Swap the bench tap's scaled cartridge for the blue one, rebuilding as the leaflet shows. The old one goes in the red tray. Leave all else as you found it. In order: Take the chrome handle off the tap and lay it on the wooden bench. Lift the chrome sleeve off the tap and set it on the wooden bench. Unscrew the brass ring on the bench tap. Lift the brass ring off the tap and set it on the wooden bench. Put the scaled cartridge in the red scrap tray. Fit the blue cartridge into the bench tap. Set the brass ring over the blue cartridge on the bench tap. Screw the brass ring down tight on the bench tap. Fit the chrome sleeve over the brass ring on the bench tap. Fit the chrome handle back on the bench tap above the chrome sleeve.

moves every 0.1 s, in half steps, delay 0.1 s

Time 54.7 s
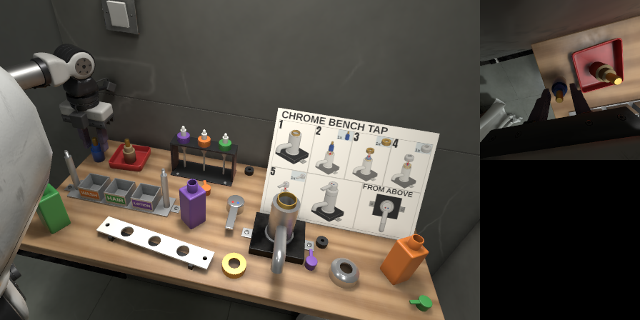C539 R414631415500600500598500481038e367573338

hold
hold
hold
hold
hold
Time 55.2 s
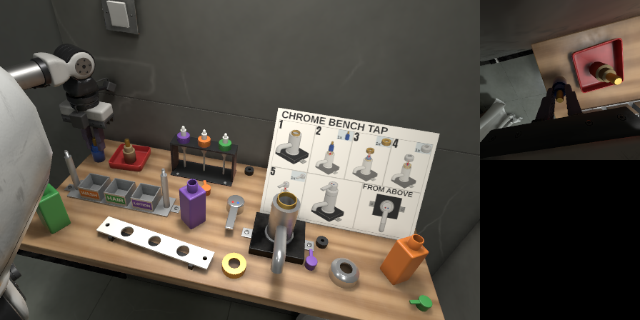C539 R414631415500600500598500481020e367573338

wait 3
R500486500
R502468499500496500500
R514448492500490500500
R532436483500484500500
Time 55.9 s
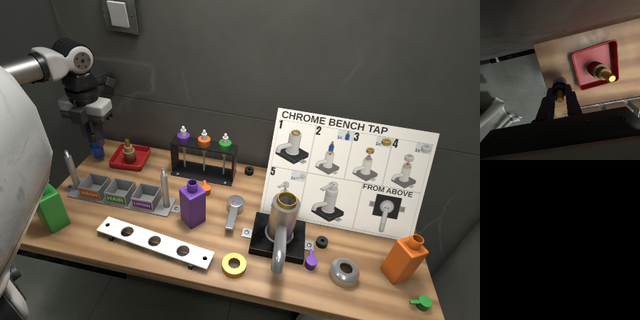C539 R415624415500600500599500484020e367570337

R562442469500482500500
R585458456498480501500
R597470452498480501500
R598474451499480498500
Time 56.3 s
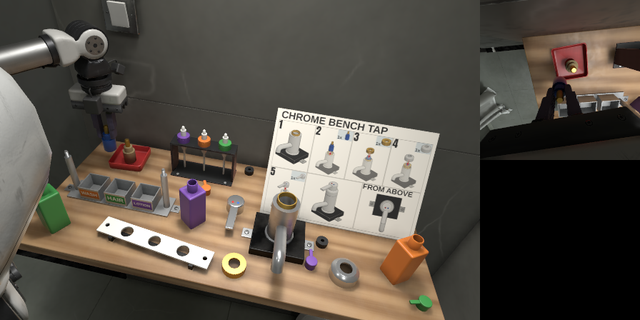C539 R431615406499600500600501499020e370563340

R600474450500480497500
R600474450500480500500
R600474450500480500500
R600474450499480498500
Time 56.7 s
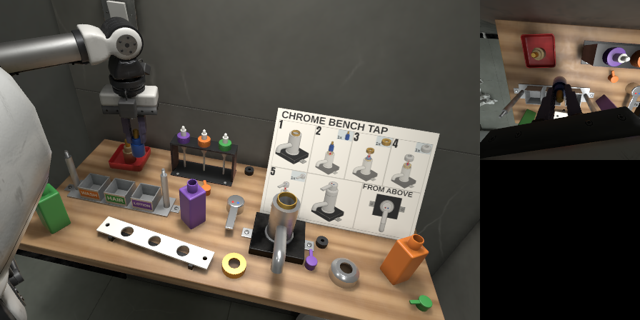C539 R453609395499600500599501513020e377558345

R599474448499480498500
R597476450500480500500
R598474451502480499500
R600474450500480497500
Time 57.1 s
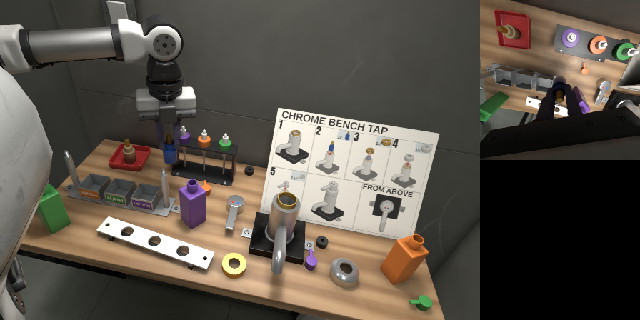C539 R474604384499600500596500528020e389552353

R600474450499480498500
R600474450500480500500
R600474450500480500500e582488533
R597476450499480498500e586504535
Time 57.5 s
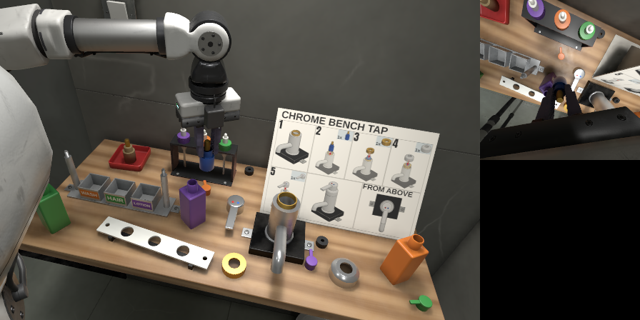C539 R495598373499600500591500542020e406546359

R597476450499480498500e588494527
R597474450500480500500e593482518
R600474450502480499500e599498518
R598478451502482499500e600502513
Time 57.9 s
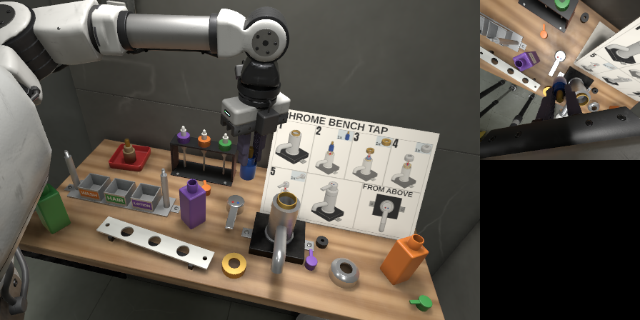C539 R516593362500600500583500555020e426545364

R583494458500482500500
R565508466500482500500
R538520481499486498500
R515528494
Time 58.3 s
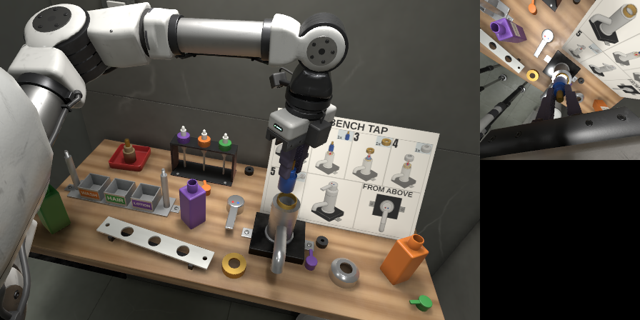C539 R530594355499600500576501565020e441545365

R502520499
R499506498502498499500
hold
R500498500500500500500
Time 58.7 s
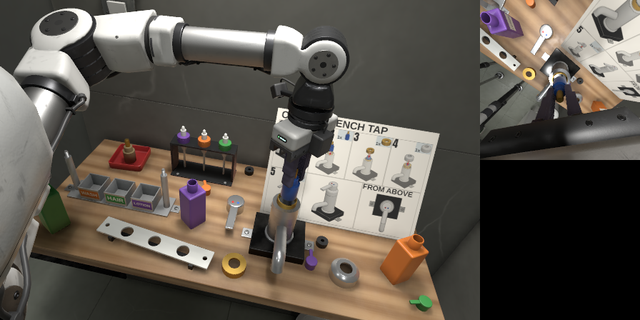C539 R530596354500600500575500566020e441545365

R498502501
R500508500
R500514500
R502518499
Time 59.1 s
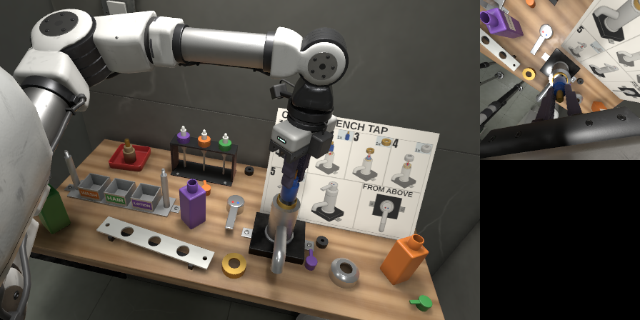C539 R530598355500600500575500566020e441546365

R500518500
R500510500
hold
hold
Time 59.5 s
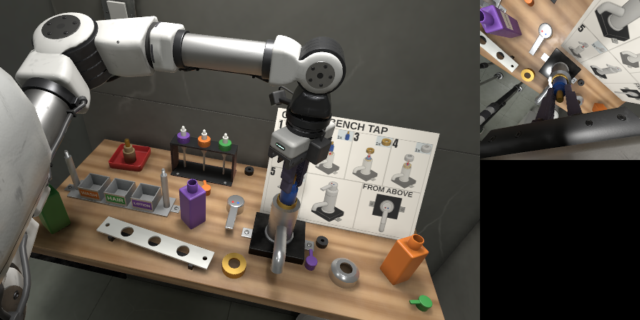C539 R530600355500600500575500566020e441547366

R500514500
R502524499
R502530499
R500532500
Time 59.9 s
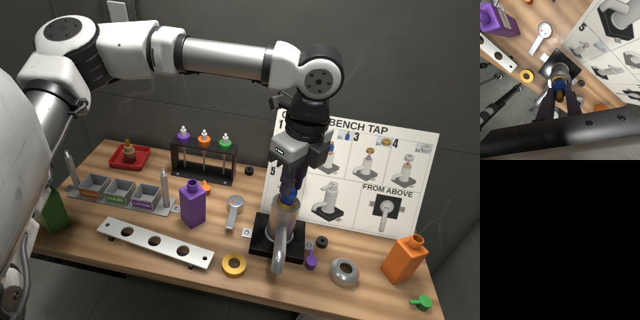C539 R530604355500600500575500566020e441549366

R500532500
R500528500
R502524499
hold
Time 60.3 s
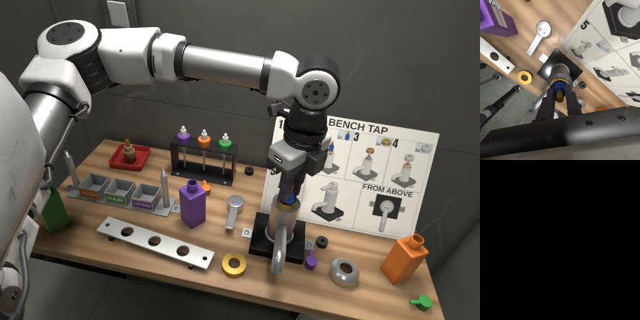C539 R530606355500600500575500566020e441550367

hold
R500512500500500500515
R500502500
R500498500
R502496499
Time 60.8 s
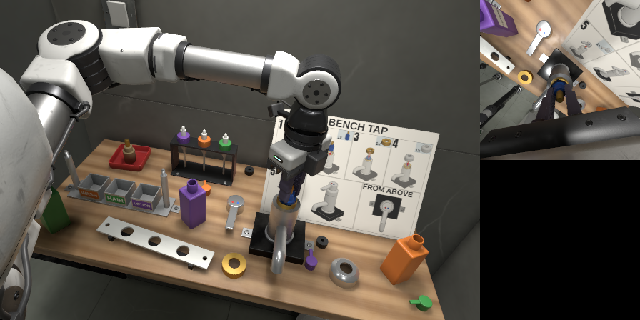C539 R530606355500600500575500566020e441550367

R502486499500496500500
R500470500500492500500
R497444500500484500500
R495426496500476500500
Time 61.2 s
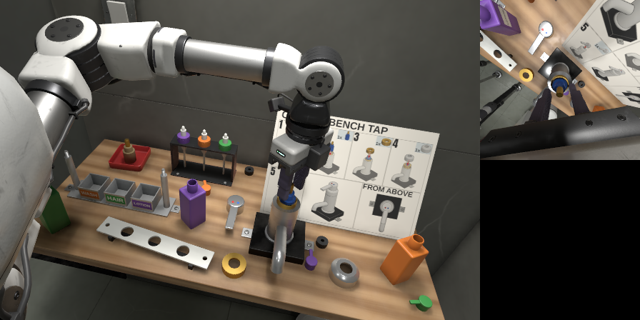C539 R530600354500600500571500571035e441546365

R481426484500466500500e487480492
R463442470500460500531e472490496
R444480459500460500500
R434518449500462500500e441510502
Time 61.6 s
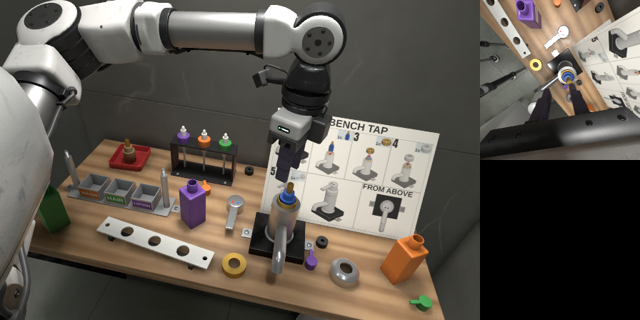C539 R523588349500600500549500587042e434542364

R433548448500464500500e446536511
R440566453498466501500
R451580462498468501500
R462590469500468500500
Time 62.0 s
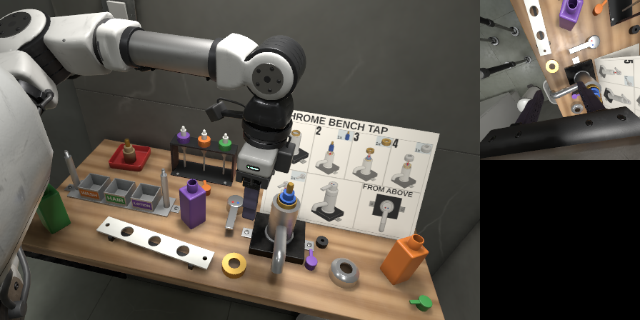C539 R510601339500600500525500597066e424548365

R477598482500468500500
R488602491499468498500
R496600498499472498500
R499590498500476500500
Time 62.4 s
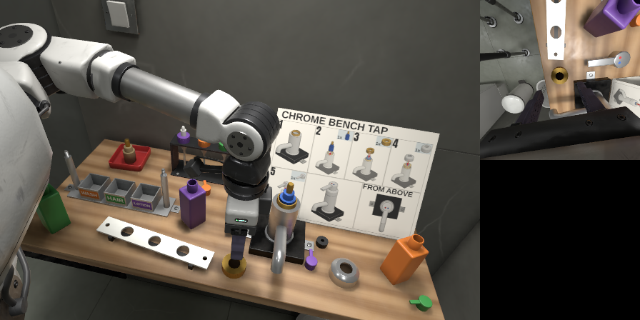C539 R507623336500600500502500600066e421554367

R500566500500482500500
R500540500500490500500
R500518500
hold
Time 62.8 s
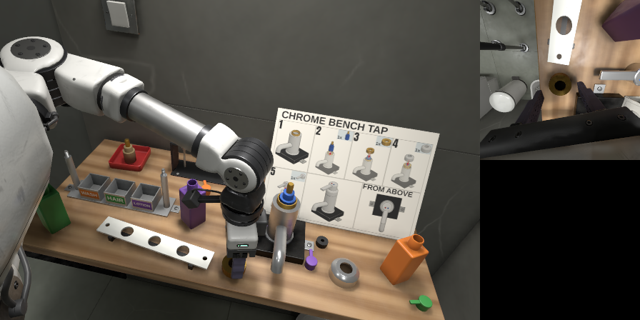C539 R507633336500600500493500600066e423558368

hold
hold
R500514500
R500528500
R500530500
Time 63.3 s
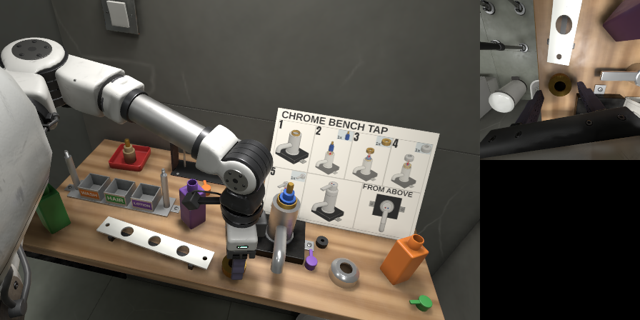C539 R507635336500600500493500600066e424559368

R500526500
R500516500
hold
hold
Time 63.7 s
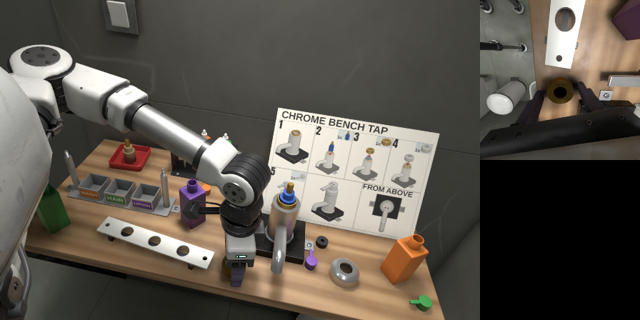C539 R507639336500600500493500600066e424561369

R500498500500500500460
R500498500500500500460
R500500500500500500460
hold
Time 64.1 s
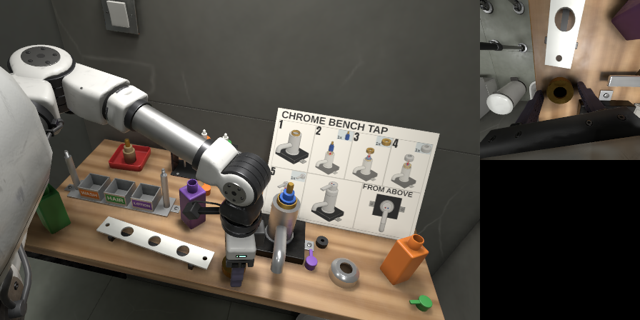C539 R507639336500600500493500600053e424561369

R500500500500500500460
R500500500500500500490
R500500500500500500490
R500500500500500500490
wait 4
R500486500500494500500
R500470500500484500500
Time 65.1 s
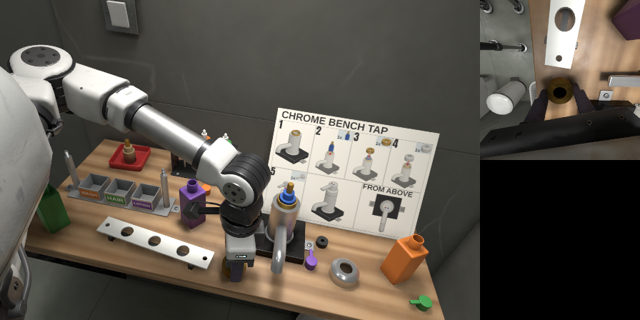C539 R507639336500600500493500600046e424560369

R500446500500456500500
R500424500500428500500
R501412502500412500500e490446483
R504410502500406500500e490472490
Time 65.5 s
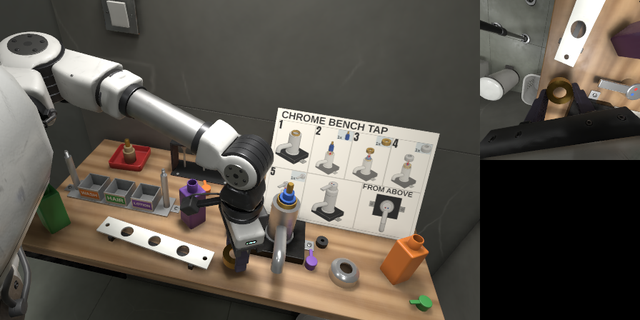C539 R507626336500600500455500589046e422551366

R510414507500404500500e498484494
R517422512500402500500e509490498
R527428520500402500500e521494502
R536434528500402500500e528488501
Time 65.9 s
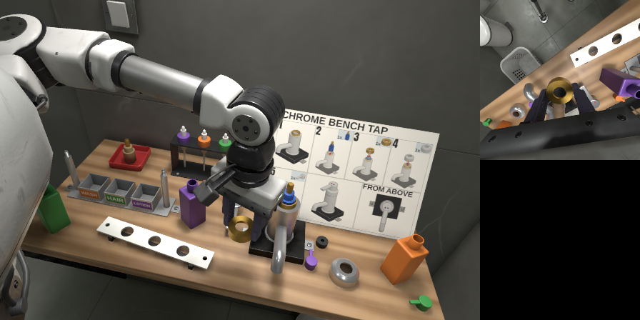C539 R509608338500600500407500538046e423549365

R545442536500404500500e538488501
R552448543500404500500e547486500
R559454548500402500500e550474493
R560460550500402500500e553486498
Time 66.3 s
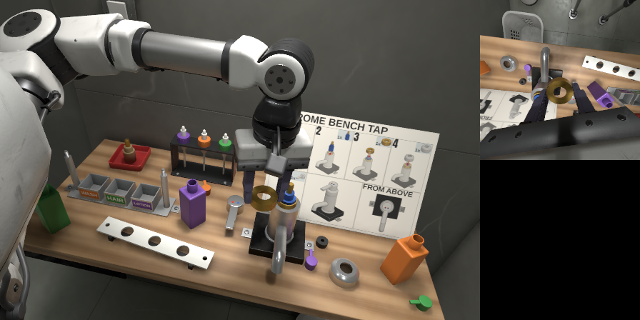C539 R520596347500600499405500467046e433545365

R551478542502406499500e547496500
R538502531502414499500
R522518519502436499500
R508522507500462500500
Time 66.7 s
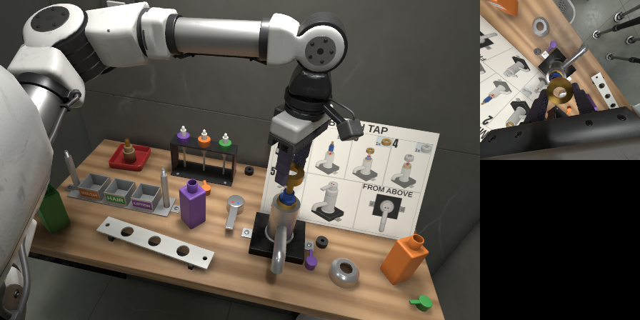C539 R529593355500600500446500416046e440543364

R501516502500484500500
hold
hold
R499500498
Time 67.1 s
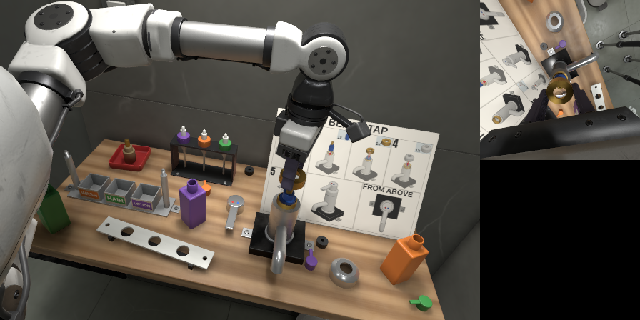C539 R530595355500600500455500410046e440543364

R499502498
R502512499
R502522499
R500532500
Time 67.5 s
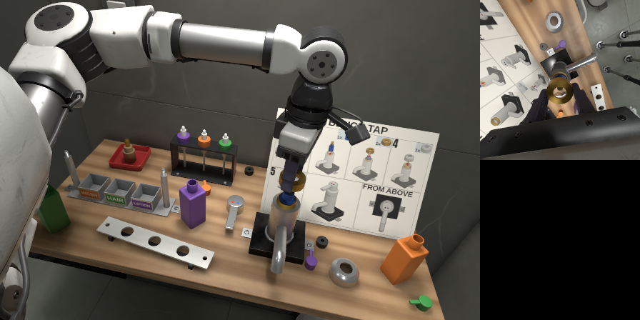C539 R530598355500600500455500411046e440544365

R500538500
R500538500
R500536500
R500528500
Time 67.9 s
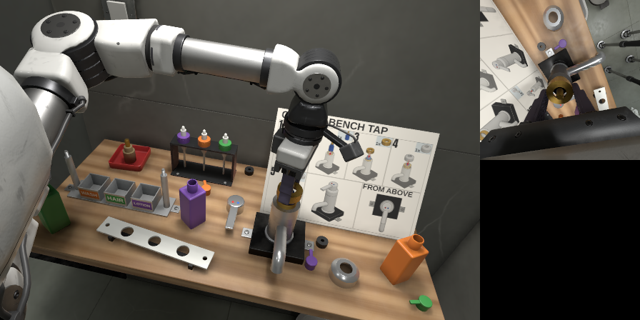C539 R530606355500600500455500411046e440547366

R500520500
R500510500
hold
hold
R500506500500530500500
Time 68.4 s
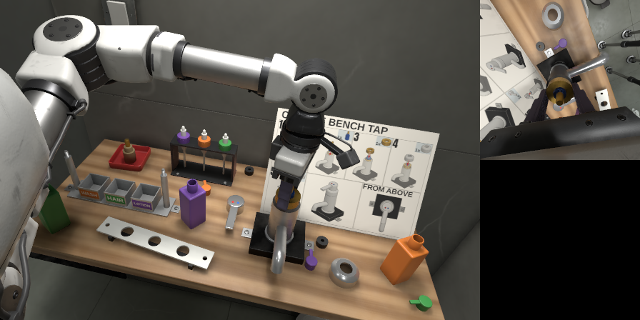C539 R530608355500600500455500411046e440548366

R500506500500562500500e503524508
R502506499501590502500
R502506499500610500500
R502506499500620500500
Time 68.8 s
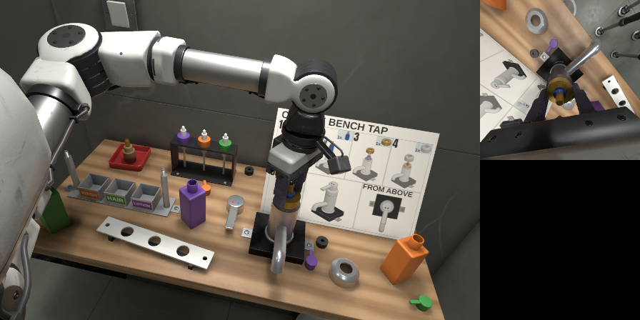C539 R530608355500600500418500443046e440553368

R502506499500620500500e504536509
R502506499500620500500
R502506499500622500500
R500506497500622500500
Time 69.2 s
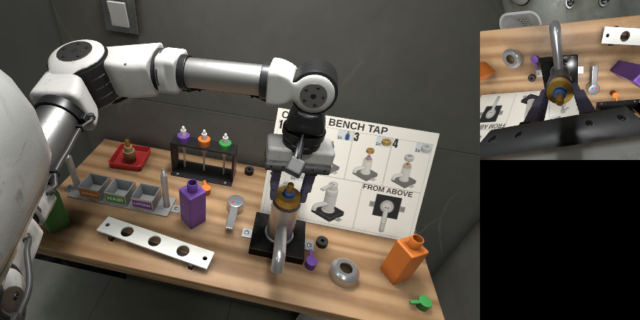C539 R530608355500600500404500527046e441559369

R500508497500622500500
R500508497500622500500
R500508497500620500500e506530505
R500508497500620500500e502518503
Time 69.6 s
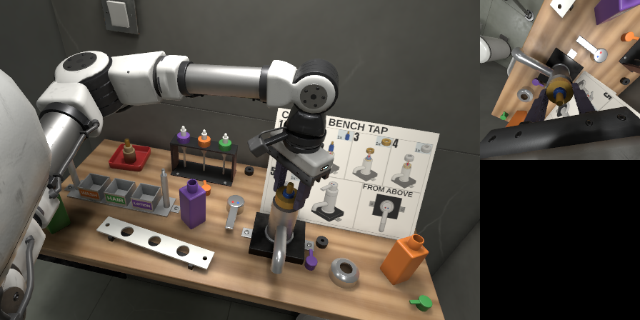C539 R530608355500600500460500592046e442564370

R500508497500622500500e497496500
R500508497500622500500e502496499
R499508498500622500500e501512502
R499508498500622500500e503506500
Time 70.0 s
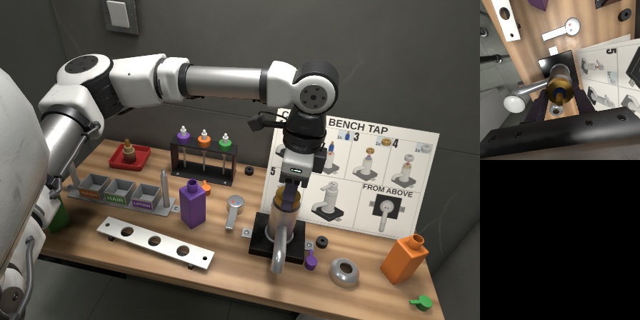C539 R530608355500600500546500589046e442564370

R499506498500622500500e499492498
R499508498500620500500
R499508498500620500500
R499506498500622500500e503504500
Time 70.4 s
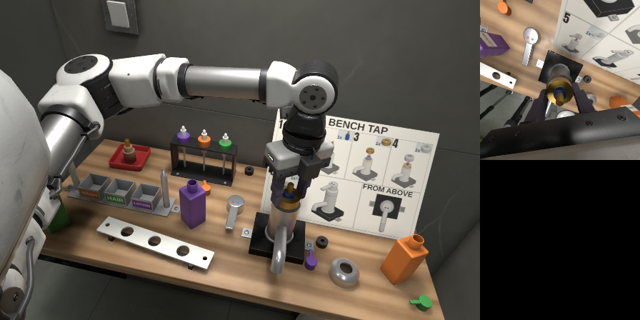C539 R530608355500600500598500521046e442565370

R499506498500622500500e499490498
R499506498500622500500
R500508500501622502500
R500508500501622502500
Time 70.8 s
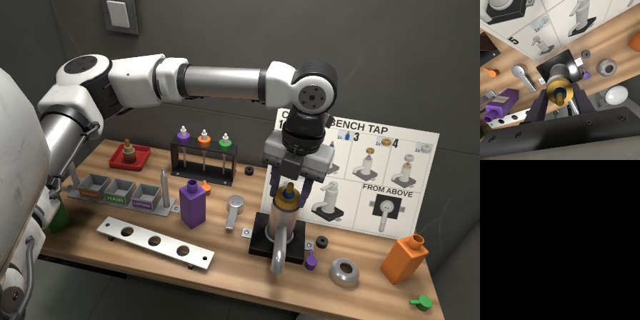C539 R530608355500600500578500437046e442565370

R500508500500618500500
R500508500500602500500
R500508500501580502500
R502508499501546502500
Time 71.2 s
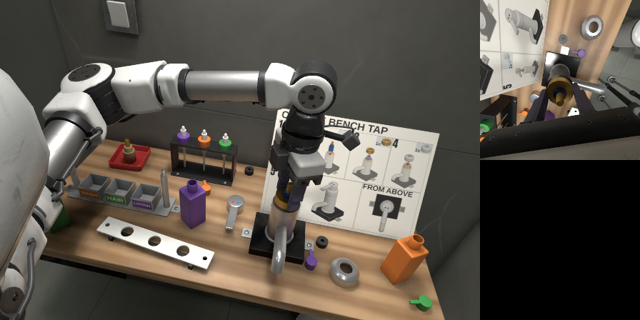C539 R530608355500600500511500401046e442568371

hold
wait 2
R499508498500500500512
hold
hold
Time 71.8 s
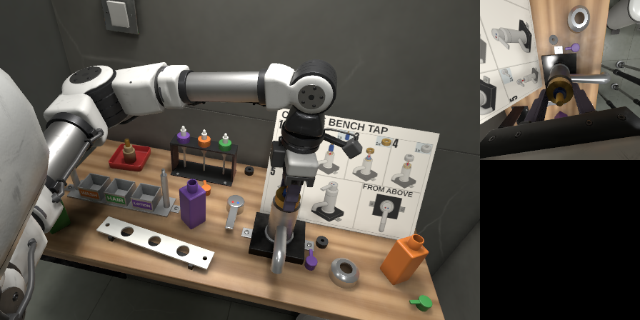C539 R530608355501600500498500400046e442568371

hold
hold
hold
R500496500500486500500
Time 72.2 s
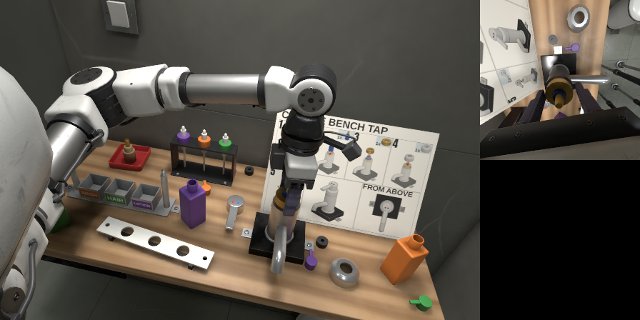C539 R530609355500600500498500400058e442569371

R503496500501456502500
R503496500501424502500
R500498500500400500500
R498498501500386500500
